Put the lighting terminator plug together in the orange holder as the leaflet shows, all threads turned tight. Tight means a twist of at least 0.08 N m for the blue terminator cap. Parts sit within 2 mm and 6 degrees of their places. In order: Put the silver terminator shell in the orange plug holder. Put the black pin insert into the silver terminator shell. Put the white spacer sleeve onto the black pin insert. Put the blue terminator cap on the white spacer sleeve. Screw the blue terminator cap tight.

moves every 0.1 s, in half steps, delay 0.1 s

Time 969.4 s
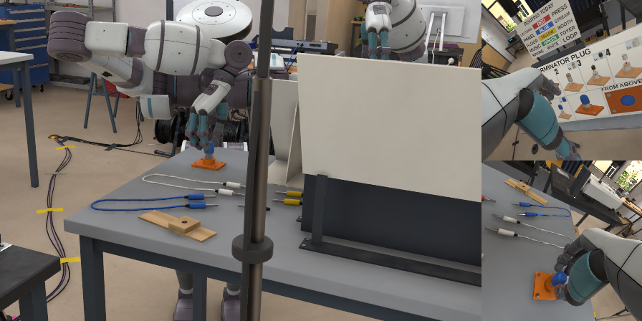C519 R482610621500600500429500430032t519533652i535584654m509586654e389544629 L592557637500600500500500600119t522514652i530370654m506370654e651584716

Rt502497501m500500501
R500500500500480500500
R500500500500438500500e442516514
R498500501499400498500
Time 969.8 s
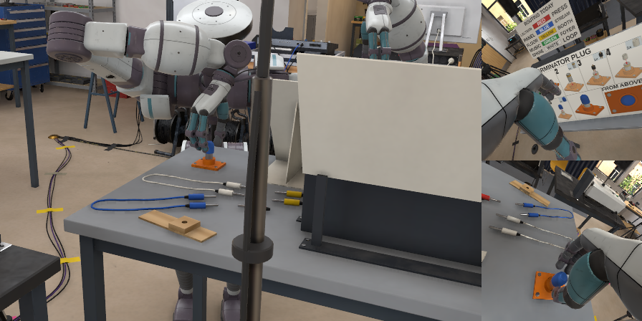C519 R482611620499600501442500419036t521530653i534587655m509587655e386546630 L593558637500600500500500600119t522514652i530370654m506370654e651584716

R495500503499384498500e371552538
R494500502498384497500
R497500499499390496500e375574550
R497500499499396496500
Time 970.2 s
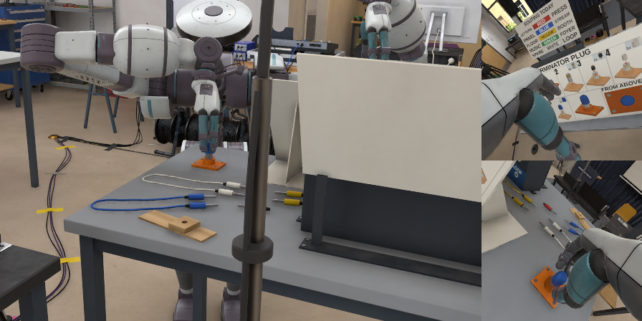C519 R482611621499600500507500400036t521530653i534587655m509586655e368553635 L592557637500600500500500600119t522514652i530370654m506370654e651584716

R497500499499402496500
R497500499499406496500e426570540
R498500497499410496500t501501500i500499500m500499500
R499498496499412496500t501505499i500497499m500497499
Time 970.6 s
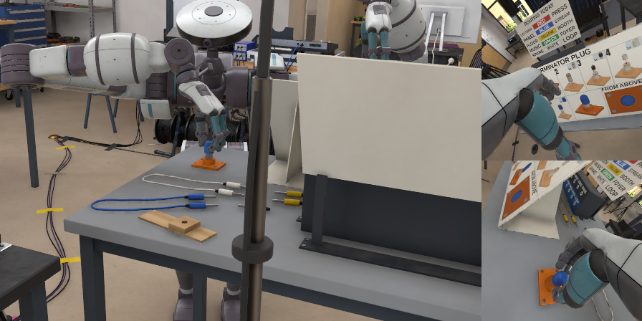C519 R481611621498600499567501426036t521530653i534587655m509586655e350567643 L592557637500600500500500600119t522514652i530370654m506370654e651584716

R499502496502416496500t500502500i500498500
R501502497502440496500t500504500i500496500m500495500e491534501
Ri500496500m500495500
Rt500503500i500495500
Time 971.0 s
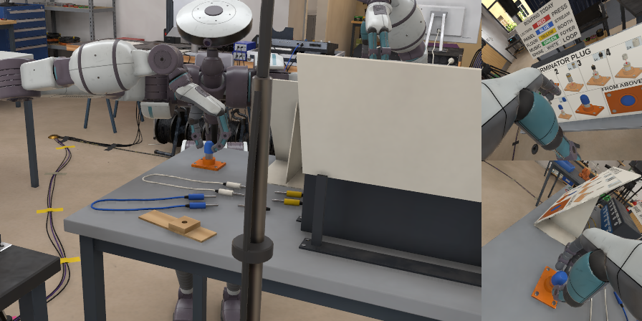C519 R481611620500600499594500467027t521534653i534582654m509581655e345577645 L592558637500600500500500600119t522514652i530370654m506370654e651584716

R500498500t500503500i500495500m500495500
Rt500503500i500496500m500495500
Rt500504500i500495500m500495500
Rt500499500i500495500m500500499
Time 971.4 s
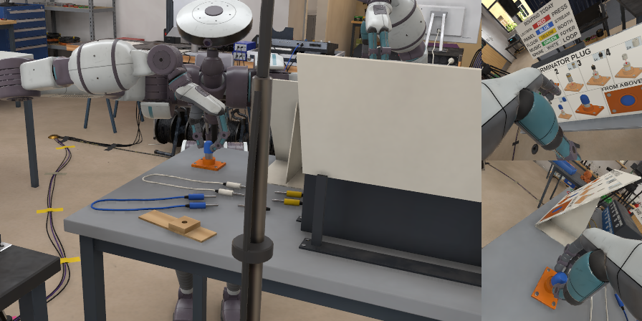C519 R481611620500600500594500466021t522536653i534577655m509577655e345577645 L592557637500600500500500600119t522514652i530370654m506370654e651584717

Rt500508498i499497499m499496498
Rt502519494i498493497m499491496
Rt502522494i498492497
R493504504497512495500i499491497m500491497
